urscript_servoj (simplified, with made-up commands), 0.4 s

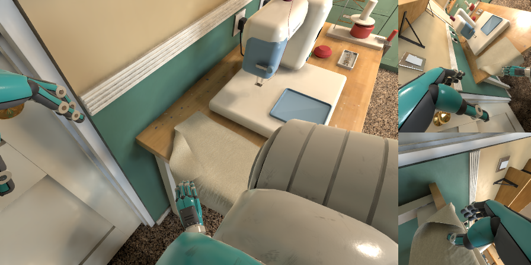R joints -12 22 -48 84 -87 -91 109, 218 -197 765, 51 -63 -59, 58 -25 77, 37, tips 10 7 82, 14 54 83, 3 54 83, -8 55 80, -18 56 72. L joints 93 12 -53 115 87 -91 26, 247 -67 1109, 0 0 -100, -26 97 0, 63, tips 10 8 81, 14 -69 82, 3 -70 83, -8 -70 80, -19 -69 68. Torso joints 372. Head -55 52. Camera 80 -62 1256, 35 -50 -79, -82 -57 0
right: servoj([-0.2166, 0.3851, -0.8435, 1.4717, -1.5258, -1.5968, 1.9037])
right: rq_move(106)
right: set_thumb([0.010, 0.007, 0.082])
right: set_index([0.014, 0.054, 0.083])
right: set_middle([0.003, 0.054, 0.083])
right: set_ring([-0.008, 0.055, 0.080])
right: set_little([-0.018, 0.056, 0.072])
left: servoj([1.6176, 0.2150, -0.9297, 2.0000, 1.5185, -1.5828, 0.4488])
left: rq_move(0)
left: set_thumb([0.010, 0.008, 0.081])
left: set_index([0.014, -0.069, 0.082])
left: set_middle([0.003, -0.070, 0.083])
left: set_ring([-0.008, -0.070, 0.080])
left: set_little([-0.019, -0.069, 0.068])
set_torso([0.372])
set_head([-0.9605, 0.9077])

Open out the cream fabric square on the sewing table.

right: servoj([-0.2086, 0.5288, -0.9217, 1.4207, -1.6195, -1.4789, 1.9454])
right: rq_move(104)
right: set_index([0.013, 0.055, 0.083])
set_head([-0.9621, 0.9052])
